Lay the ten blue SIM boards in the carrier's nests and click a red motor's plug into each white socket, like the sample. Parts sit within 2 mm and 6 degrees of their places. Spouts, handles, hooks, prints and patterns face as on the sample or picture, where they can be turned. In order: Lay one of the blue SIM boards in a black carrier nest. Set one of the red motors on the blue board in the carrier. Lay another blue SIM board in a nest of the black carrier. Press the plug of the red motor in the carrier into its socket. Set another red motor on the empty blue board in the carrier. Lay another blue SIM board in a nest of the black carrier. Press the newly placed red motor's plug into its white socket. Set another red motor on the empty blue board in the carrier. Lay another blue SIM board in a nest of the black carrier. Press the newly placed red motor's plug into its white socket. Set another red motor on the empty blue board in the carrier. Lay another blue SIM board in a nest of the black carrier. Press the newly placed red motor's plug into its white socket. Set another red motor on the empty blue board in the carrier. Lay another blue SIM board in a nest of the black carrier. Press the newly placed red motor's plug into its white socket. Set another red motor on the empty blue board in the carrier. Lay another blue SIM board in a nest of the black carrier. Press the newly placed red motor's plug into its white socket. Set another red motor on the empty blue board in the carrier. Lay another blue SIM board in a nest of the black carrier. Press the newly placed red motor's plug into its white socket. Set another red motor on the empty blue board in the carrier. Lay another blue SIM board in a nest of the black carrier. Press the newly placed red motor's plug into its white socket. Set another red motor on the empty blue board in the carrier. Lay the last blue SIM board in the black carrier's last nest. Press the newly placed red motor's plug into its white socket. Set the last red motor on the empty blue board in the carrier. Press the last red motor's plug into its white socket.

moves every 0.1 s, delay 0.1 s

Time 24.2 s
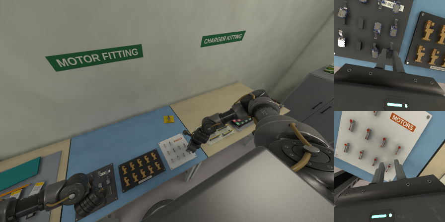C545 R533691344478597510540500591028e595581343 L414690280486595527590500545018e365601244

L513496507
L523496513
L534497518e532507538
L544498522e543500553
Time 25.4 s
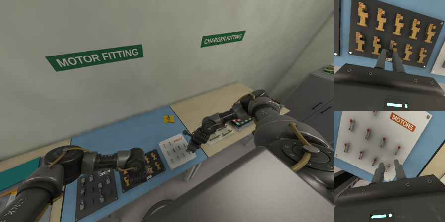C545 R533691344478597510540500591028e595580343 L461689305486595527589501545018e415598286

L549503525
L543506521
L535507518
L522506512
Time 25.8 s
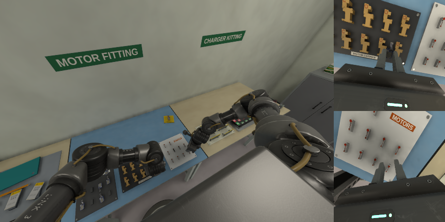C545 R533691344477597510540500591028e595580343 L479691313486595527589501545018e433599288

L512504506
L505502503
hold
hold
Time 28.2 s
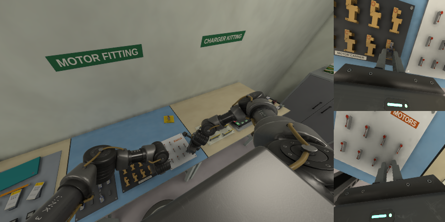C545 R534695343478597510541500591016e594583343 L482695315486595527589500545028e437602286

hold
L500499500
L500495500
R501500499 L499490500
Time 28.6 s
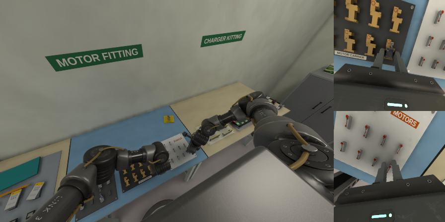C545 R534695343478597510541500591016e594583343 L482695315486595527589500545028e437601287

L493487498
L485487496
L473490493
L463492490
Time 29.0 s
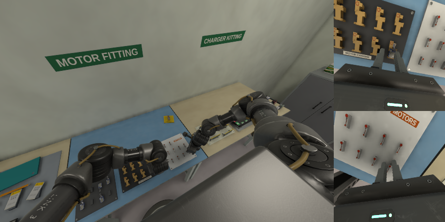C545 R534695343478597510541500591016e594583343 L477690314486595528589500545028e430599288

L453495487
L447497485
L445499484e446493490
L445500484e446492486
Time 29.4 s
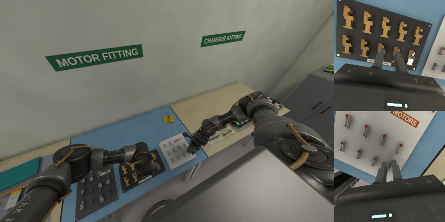C545 R534695343478597510541500591016e595583343 L457688308486595528589500545028e411598285

L444500485e446491483
L445501484e446492478
L445500484e447490475
L445500484e448489471
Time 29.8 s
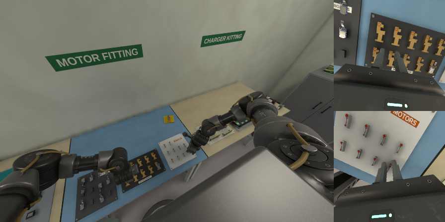C545 R534695343478597510541500591016e594583343 L435689302486595528589500545028e389594277

L444502484e449488467
L445504485e452489464
L452507486e461491466
L462508488e471495471
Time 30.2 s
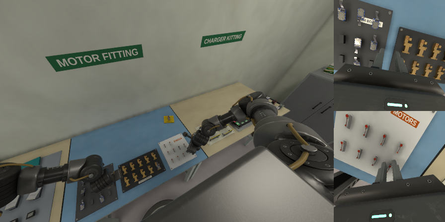C545 R534695343478597510541500591016e595583343 L414690296486595527589500545028e371590263

L475506492e482496481
L486504496
L494502499
hold
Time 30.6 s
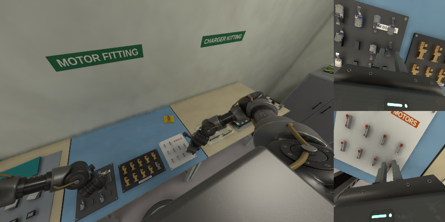C545 R534695343478597510541500591016e594583343 L407692294486595527589500545028e366589258

hold
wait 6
R500500500500500500491
hold
hold
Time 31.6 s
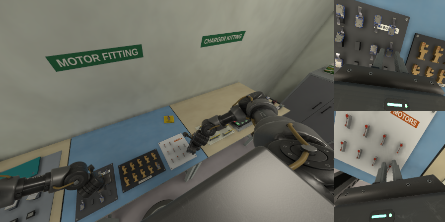C545 R534695343478597510541500591016e595583343 L407692294486595527589500545028e366589258

hold
R500500500500500500497
hold
R500499500 L500502500
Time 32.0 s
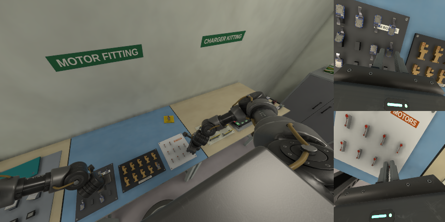C545 R534695343478597510541500591006e594583343 L407692294486595527589500545028e366589258

R500498500500500500506 L500505500
R500495500 L501507500
R500492500 L500508500
R496490499 L500506500
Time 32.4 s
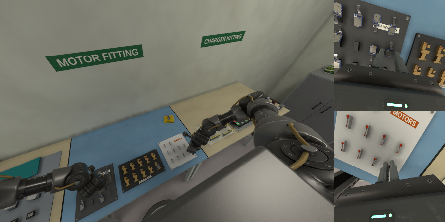C545 R534693343478597510541500591006e595582343 L407695294486595527589500545028e366591257

R491489497 L500504500
R482490493500499500500
R471492489500498500500
R462495486500497500500
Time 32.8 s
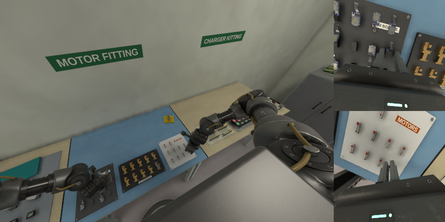C545 R528690341478597510540500592006e591582345 L407696294486595527589500545028e367591257

R453497483500497500500
R450499481500497500500e451512513
R449500480500497500500e446511512
R450500481500496500500
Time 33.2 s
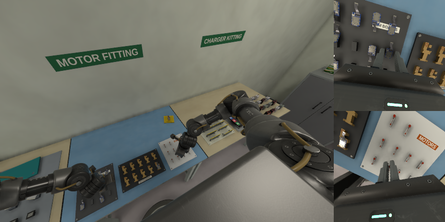C545 R509689334478597509536500593006e573586350 L407696294486595527589500545028e367591257

R449499481500496500500
R449500481500497500500
R449503481500497500500e444510498
R454505483500497500500
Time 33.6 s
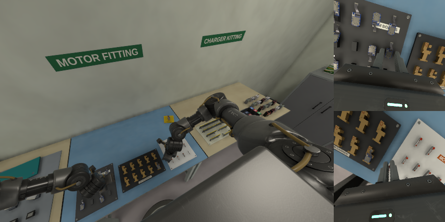C545 R489689326477597508532500595006e552591350 L407696294486595527589500545028e367591257

R461507486500497500500
R472507489500498500500
R483506493
R492503496
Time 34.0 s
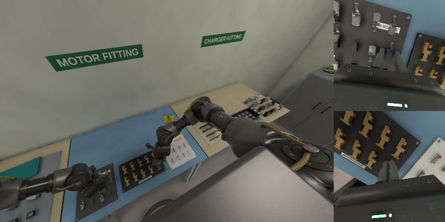C545 R476692321477597507529500596006e539595347 L407696294486595527589500545028e367591257

R497501499
R499500500
hold
hold
hold
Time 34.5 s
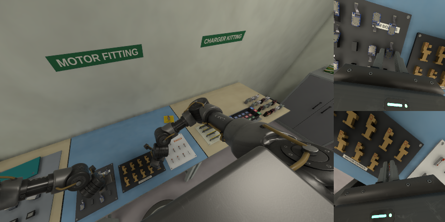C545 R475692321477597507529500596006e538595347 L407696294486595527589500545028e367591257

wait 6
L500500500501501500488
hold
L500500499500500500500
hold
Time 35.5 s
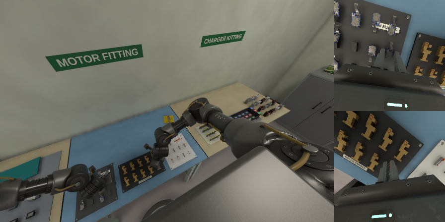C545 R475692321477597507529500596006e538595347 L407696294486595528590500544018e366591257

hold
hold
R500500500500504500500
R499500500500511500500 L500498500
R499500500500514500500e494503497 L500495500
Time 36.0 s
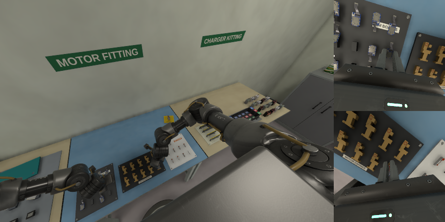C545 R475692321477597508532500595006e538596347 L407696294486595528590500544018e366591257

R499501501500512500500 L499491500
R500502501500508500500 L500489500
R500502500 L500489500
R500502499 L501492500
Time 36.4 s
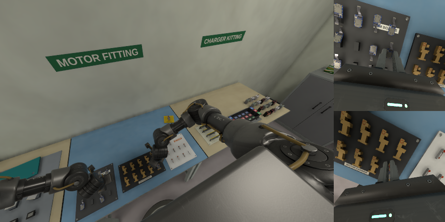C545 R475693322479597511546500589006e537597346 L407692294486595528590500544018e366589257

L500495500
R500501499 L500497500
R500500500
hold
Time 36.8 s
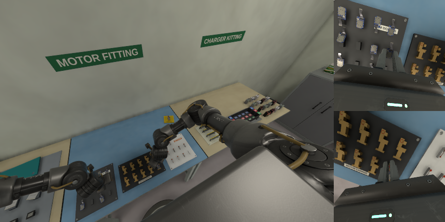C545 R475693321479597511546500589006e537597346 L407690294486595528590500544018e365588257

hold
R500500500500500500520
hold
hold
hold
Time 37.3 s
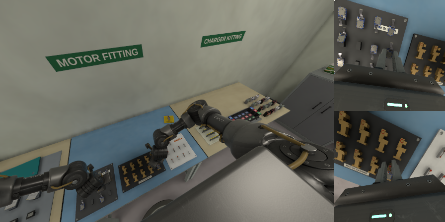C545 R475693321479597511546500589026e537597346 L407690294486595528590500544018e365588257

hold
hold
R503499500
R506498500
R511499499
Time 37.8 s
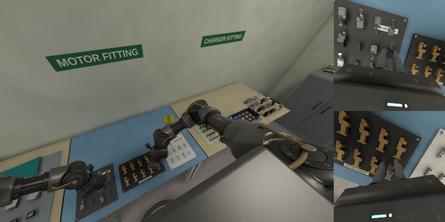C545 R476693321479597511546500589026e538597346 L407690294486595528590500544018e365588257

R512500499
R509501499
R503502500
R501508500
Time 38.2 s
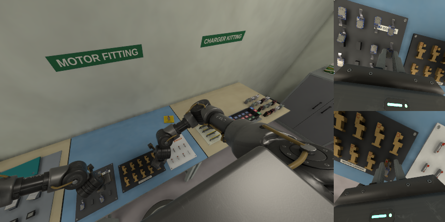C545 R479693321479597511546500589026e540597346 L407690294486595528590500544018e365588257

R500512500
R501510500
R501510500
hold
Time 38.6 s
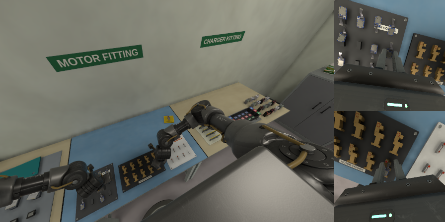C544 R479694322478597511546500589026e541598347 L407690294486595528590500544018e365588258

hold
R501501500 L505499504
R501493501 L513497508
R504488504e501490506 L524496515
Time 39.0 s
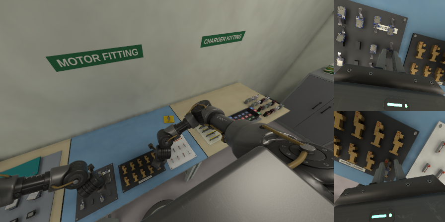C545 R480693321479597511546500589026e542598346 L409690295486595528590500544018e367588260

R511486508501499500500 L533496519
R520489515 L542497523e537506534
R528493520500499500500 L547498525e543507535
R534495527500499500500 L550500527e547507534
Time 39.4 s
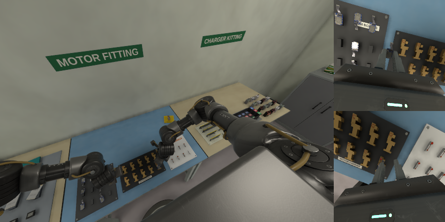C545 R486689326479597511545500589026e549592350 L424689304486595528590500544018e380591272

R539498530500498500500 L550500527
R540499532 L550500528
R541500531500498500500 L549500527
R541499531e543484499 L550500527
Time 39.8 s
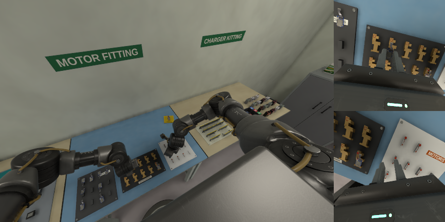C545 R502688339478597511543500590026e567587350 L444689315486595528590500544018e400594282

R541500531500498500500e539484497 L549500527500500500500
R541502532e537486495 L549501527
R540505531500498500500e534490493 L548503527
R535507527e526494493 L542506523
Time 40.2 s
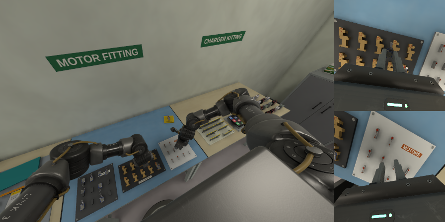C545 R518689351478597510541500591026e582582349 L463689325486595527590500545018e421595289

R528507521e518497494 L534507519
R518506514e511498496 L522507512
R510504508500499500500 L512505507
R503502503 L504502503
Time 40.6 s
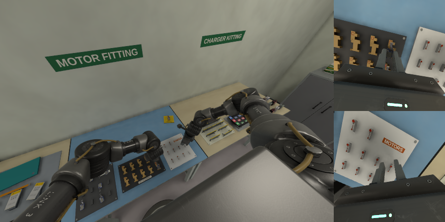C545 R526692358478597510540500592026e587581347 L473692331486595527590501545018e433596289

R500501500500500500500
hold
R500500500
hold
hold
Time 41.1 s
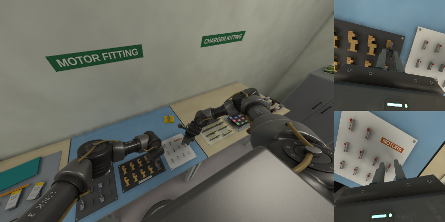C545 R527692358478597510540500592026e587581347 L474692332486595528590500544018e434596289

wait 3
R501503498500501500490 L500503499
R501506496500502500500 L500506499
R501507496 L501507499
R500506499 L500506500
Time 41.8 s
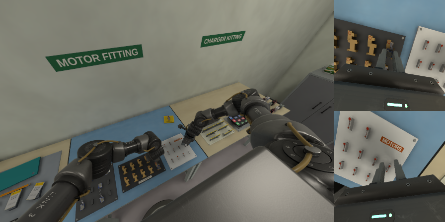C545 R527694357478597510542500591017e587582346 L474694331486595528590500544018e435597289

R500504500 L500504500
R500503500 L500503500
hold
hold
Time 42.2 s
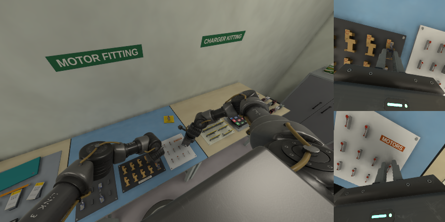C545 R527695357478597510542500591016e587583346 L474695331486595528590500544018e435598288

hold
R500500500500500500491 L499500500500500500510
hold
hold
hold
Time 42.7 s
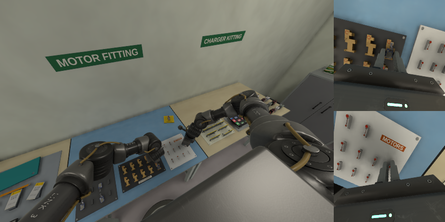C545 R527695357478597510542500591006e587583346 L474695332486595528590500544028e435598289

R500500500500500500497 L500498500
R499498500 L500493500
R499495500 L497488498
R499492499500500500507 L493487493
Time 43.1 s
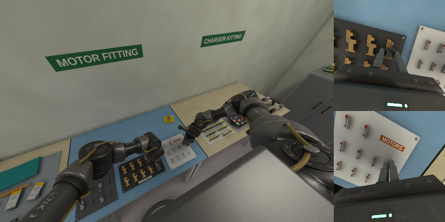C545 R527694357478597510542500591005e587583346 L474693331486595528590500544028e434597289

R497490498 L484488486500498500500
R493489497 L475491478
R484490495500499500500 L466493472500497500500
R475492492500498500500 L460497467499496500500
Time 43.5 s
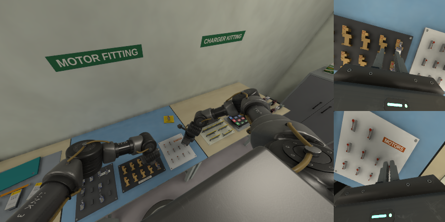C545 R524691356478597510541500591006e586581347 L465689324486595528589500547028e421596288

R465494489e473502510 L456499463499496500500e454501488
R460496487500498500500 L456500462500496500500e454500486
R457498486500497499500 L456500462500496500500
R456500486500497500500 L456500461499496500500
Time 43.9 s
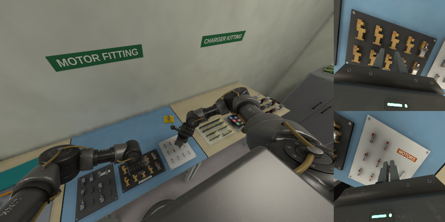C545 R510689351478597509538500592006e575583351 L448689309484595527586500552028e403597283

R455500486500497500500 L455501461499496500500
R457500485500497500500 L456501462500496500500
R456499485500497500500e457505503 L456501462500496500500
R456500486500497500500 L456500462500496500500
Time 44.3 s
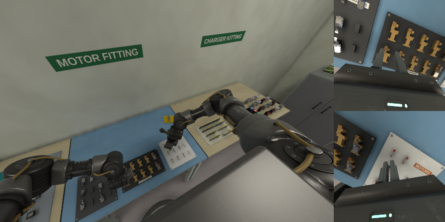C545 R492689345477597508535500594006e558586352 L430689293483595526583500556028e385597272

R456501486500497500500 L456501462500496500500
R456503485500497500500 L456503462500496500500e459493462
R460505486 L460506465500496501500e463494462
R466506489500498500500 L466507471500496501500
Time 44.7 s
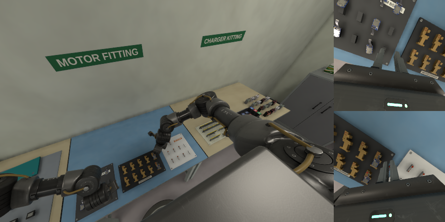C545 R475690340477597507531500595006e542589350 L413690279481595525579500561028e369595257

R476507492500498500500 L476507478
R485506495 L485505487
R493504497 L492503494
hold
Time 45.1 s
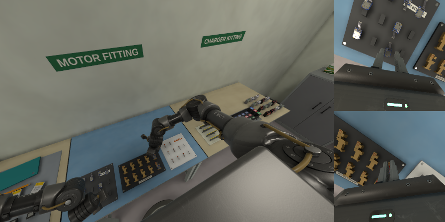C545 R467692338477597507529500596006e534592348 L406692272480595524578500562028e362594248

R500500500 L500500500
hold
hold
hold
hold
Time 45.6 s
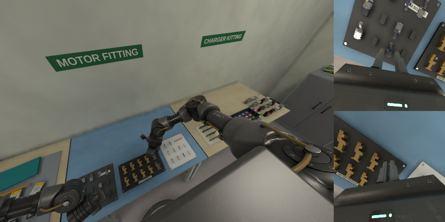C545 R467693337477597507529500596006e534592348 L406692272480595524578500562028e362594247

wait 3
R500500500500507500500 L500504500
R499500501500514500500e497503498 L500507500
R499501500500515500500 L500508499
R499501500501511500500 L501507499
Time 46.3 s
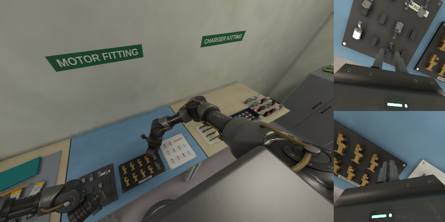C545 R467692338478597509540500592006e533593347 L406694272480595524578500562028e362596247

R500502500501506500500 L500505500
hold
R500502500 L500501500
R500502500
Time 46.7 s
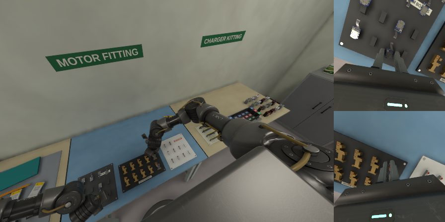C545 R467693338479597512547500588006e533594346 L406696272480595524578500562028e363596246

hold
hold
hold
R500500500500500500520 L500499500500500499488
hold
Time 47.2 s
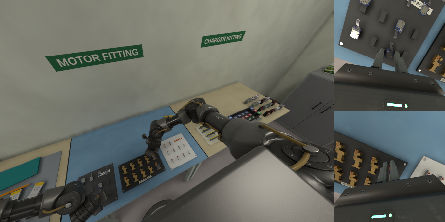C545 R467694338479597512547500588006e533594346 L406696272480595524578500562028e362596246

hold
hold
hold
hold
R503498500 L500499500
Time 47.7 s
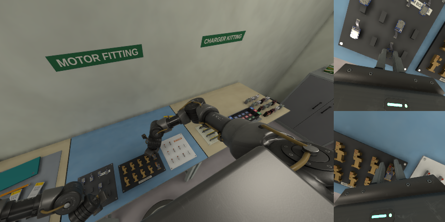C545 R467694338479597512547500588026e533594346 L406696272481595524578499562018e362596246

R507498499 L500497500
R511498499 L500493500
R512500498 L500490500
R509501499 L501489500
